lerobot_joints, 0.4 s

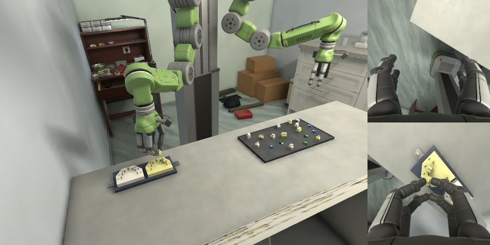R joints 57 -6 36 80 124 144 123, 302 -529 74, 1 1 -100, 55 -83 0, 7, tips 18 -11 146, 18 11 146, -18 6 144, -18 -6 144. L joints 30 -30 77 60 53 -138 126, 399 380 122, 0 0 -100, 23 -97 0, 126, tips 18 74 147, 18 -74 147, -18 -74 147, -18 74 147. Torso joints 819. Base. Camera 843 -742 504, -73 47 -50, 57 81 -7
{"right_j1.pos": 56.7, "right_j2.pos": -5.7, "right_j3.pos": 36.4, "right_j4.pos": 80.1, "right_j5.pos": 123.9, "right_j6.pos": 143.8, "right_j7.pos": 123.0, "right_grip.pos": 5, "right_thumb_x.pos": 18.4, "right_thumb_y.pos": -11.3, "right_thumb_z.pos": 145.8, "right_index_x.pos": 18.4, "right_index_y.pos": 11.3, "right_index_z.pos": 145.8, "right_middle_x.pos": -18.4, "right_middle_y.pos": 5.6, "right_middle_z.pos": 143.7, "right_ring_x.pos": -18.4, "right_ring_y.pos": -5.9, "right_ring_z.pos": 143.9, "left_j1.pos": 29.8, "left_j2.pos": -29.7, "left_j3.pos": 77.4, "left_j4.pos": 60.5, "left_j5.pos": 52.7, "left_j6.pos": -138.4, "left_j7.pos": 126.1, "left_grip.pos": 100, "left_thumb_x.pos": 18.4, "left_thumb_y.pos": 74.0, "left_thumb_z.pos": 146.6, "left_index_x.pos": 18.4, "left_index_y.pos": -74.1, "left_index_z.pos": 146.5, "left_middle_x.pos": -18.4, "left_middle_y.pos": -74.1, "left_middle_z.pos": 146.5, "left_ring_x.pos": -18.4, "left_ring_y.pos": 74.1, "left_ring_z.pos": 146.5, "t1.pos": 819.4, "forward.pos": 0.0, "left.pos": 0.0, "turn_left.pos": 0.0}

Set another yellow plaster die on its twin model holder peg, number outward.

{"right_j1.pos": 56.6, "right_j2.pos": -6.1, "right_j3.pos": 36.6, "right_j4.pos": 80.3, "right_j5.pos": 123.7, "right_j6.pos": 144.0, "right_j7.pos": 123.0, "right_grip.pos": 0, "right_thumb_x.pos": 18.4, "right_thumb_y.pos": -2.2, "right_thumb_z.pos": 141.7, "right_index_x.pos": 18.4, "right_index_y.pos": -3.1, "right_index_z.pos": 138.9, "right_middle_x.pos": -18.4, "right_middle_y.pos": -3.4, "right_middle_z.pos": 139.4, "right_ring_x.pos": -18.4, "right_ring_y.pos": 3.5, "right_ring_z.pos": 139.8, "left_j1.pos": 29.8, "left_j2.pos": -29.7, "left_j3.pos": 77.4, "left_j4.pos": 60.5, "left_j5.pos": 52.7, "left_j6.pos": -138.4, "left_j7.pos": 126.1, "left_grip.pos": 100, "left_thumb_x.pos": 18.4, "left_thumb_y.pos": 74.0, "left_thumb_z.pos": 146.6, "left_index_x.pos": 18.4, "left_index_y.pos": -74.1, "left_index_z.pos": 146.5, "left_middle_x.pos": -18.4, "left_middle_y.pos": -74.1, "left_middle_z.pos": 146.5, "left_ring_x.pos": -18.4, "left_ring_y.pos": 74.1, "left_ring_z.pos": 146.5, "t1.pos": 819.4, "forward.pos": 0.1, "left.pos": 0.0, "turn_left.pos": 0.0}
